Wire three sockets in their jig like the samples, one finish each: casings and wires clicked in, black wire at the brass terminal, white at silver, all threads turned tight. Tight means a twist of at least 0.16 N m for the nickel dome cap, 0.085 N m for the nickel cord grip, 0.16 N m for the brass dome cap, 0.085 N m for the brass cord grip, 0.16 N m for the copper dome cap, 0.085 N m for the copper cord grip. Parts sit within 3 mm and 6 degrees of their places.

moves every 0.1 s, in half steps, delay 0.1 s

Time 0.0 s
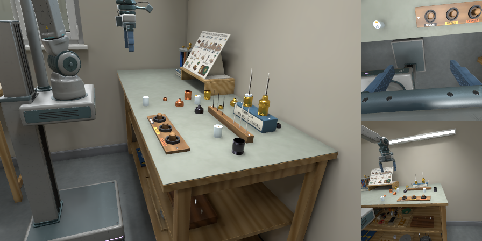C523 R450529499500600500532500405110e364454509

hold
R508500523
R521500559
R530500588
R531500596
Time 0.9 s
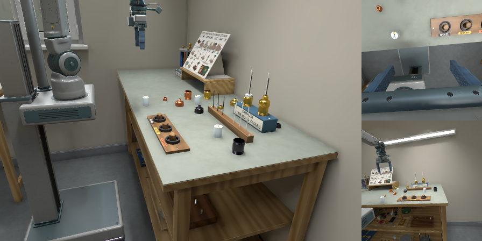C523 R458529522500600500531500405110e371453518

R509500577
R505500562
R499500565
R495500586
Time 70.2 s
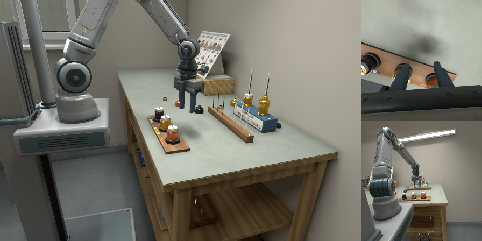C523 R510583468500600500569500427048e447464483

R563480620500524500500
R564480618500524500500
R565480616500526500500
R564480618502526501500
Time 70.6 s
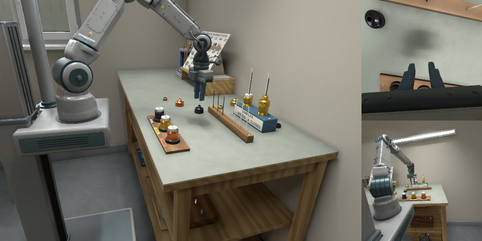C523 R526578495500600499554500416026e451471497

R564482618503524499500
R565482616501524498500
R560484609500522500500
R547502586500518500500
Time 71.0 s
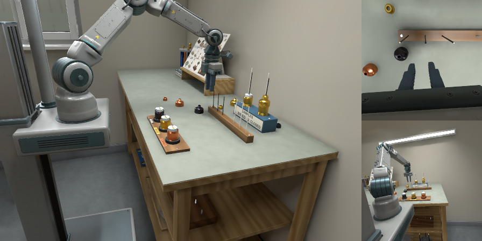C523 R540574518500600500538500407026e457482508

R532520555501512498500e524548531
R516520525501506498500
R504510509
hold
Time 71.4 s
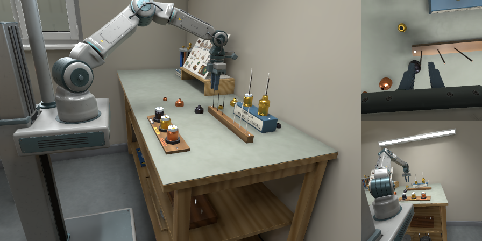C523 R546577528500600499531500405026e463492514

R499500497
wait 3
R501498498
hold
hold
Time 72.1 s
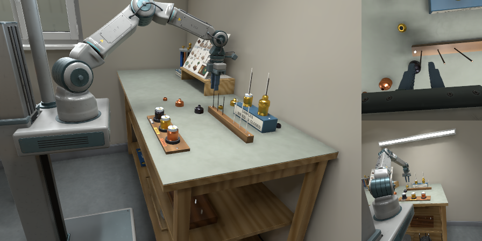C523 R546577528500600500531500405026e463491514

hold
R502526501
R502550501
R502564501
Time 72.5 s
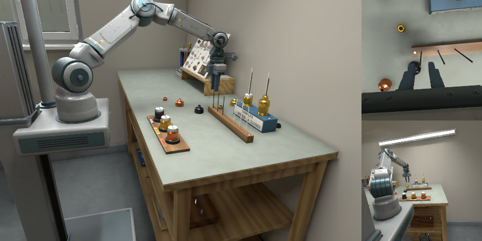C523 R546578528500600500531500405026e463492514

R502556501
R500542500
R500526500
hold
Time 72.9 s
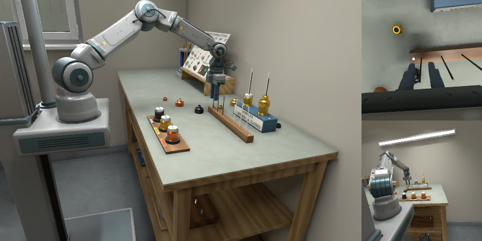C523 R546590528500600500531500405026e466496516

hold
hold
R501500498500500500474
hold
R500500500
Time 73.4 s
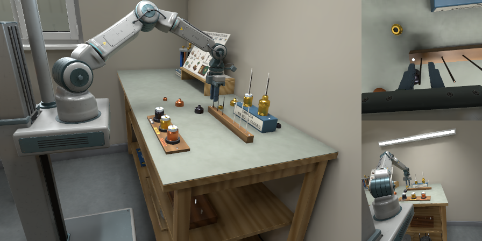C523 R546591528500600500531500405024e466497516

hold
hold
hold
R500482500
R500464500
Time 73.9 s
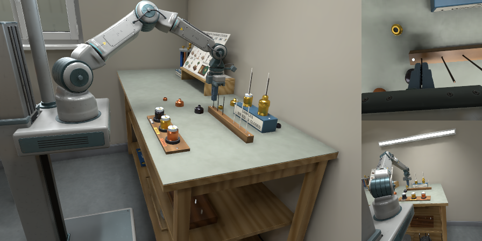C523 R546591528500600500531500405002e466497516

R501454498
R498458499
R500456500
R496452498
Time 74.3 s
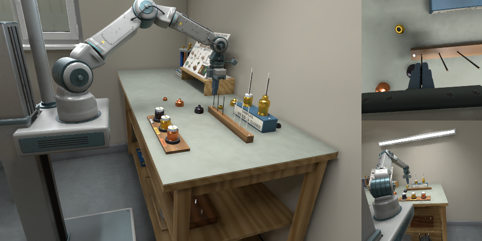C523 R546583528500600500531500405002e465494514

R482454488e475470496
R462464478
R449476473
R443486467
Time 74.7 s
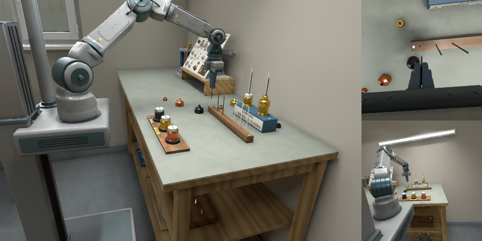C523 R541574526500600500531500405002e460488513

R423490457
R402486445
R385482436e414424454
R380482431e410428443
